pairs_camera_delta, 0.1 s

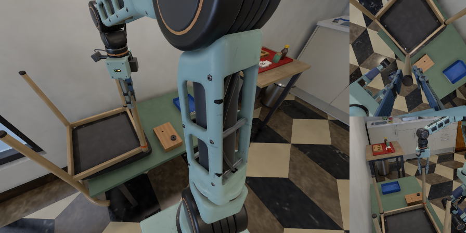R -172 -65 578, 1 70 72, -4 -72 69, 34. Base. Camera 795, 0 -69 -72

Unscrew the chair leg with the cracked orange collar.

position x=+0 y=+0 z=+0 rotation rx=+0.0 ry=+19.3 rz=+19.5 | base forward=+0 left=+0 turn_left=+0.0
